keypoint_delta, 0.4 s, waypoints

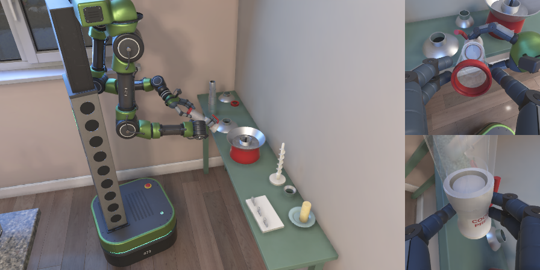R 27 996 1486, 43 23 88, 54 -84 -4, 39, tips 0 -29 145, 12 28 146, -12 27 146. L -80 924 1509, 83 55 -12, -17 5 -98, 53, tips 0 35 146, 12 -35 147, -12 -35 147. Base. Camera 1806, -1 58 81, 100 1 0

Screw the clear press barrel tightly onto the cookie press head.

R500499500508488499492513500t500532488i500473490m500476492 L502496502532456521463549474t500500500i500501500m500500500
